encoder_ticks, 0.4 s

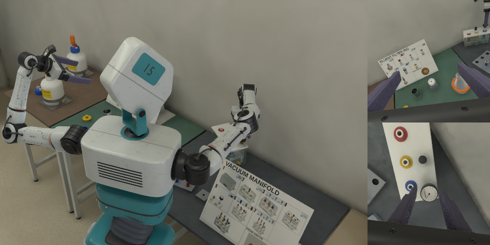R joints 98 24 -114 40 -69 82 -12, 633 -306 176, 0 0 -100, 41 -91 0, 52. L joints 9 75 50 109 -73 92 -20, 411 414 506, 74 -43 -51, -59 -78 -20, 128. Torso joints 393. Base. Camera -985 -523 1416, 77 25 -59, 32 -95 2
3160,2325,745,2501,1266,2985,1914,52,2152,2904,2620,3289,1213,3097,1817,128,393,0,0,2048

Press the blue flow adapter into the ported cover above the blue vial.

3261,2430,715,2782,1245,2914,2093,45,2152,2903,2620,3289,1213,3097,1816,128,393,0,0,2048
